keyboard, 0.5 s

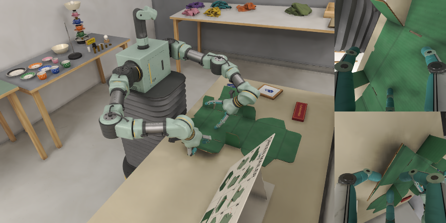R 75 812 869, 30 83 47, 45 -55 70, 43, tips 0 -29 133, 26 15 132, -26 15 132. L 203 833 1116, -59 72 38, 77 35 54, 142, tips 0 83 146, 71 -41 147, -70 -41 147. Base. Camera 878, -5 58 82, 100 8 0

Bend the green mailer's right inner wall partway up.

R> d33 r49 w51 k9 j6 x1
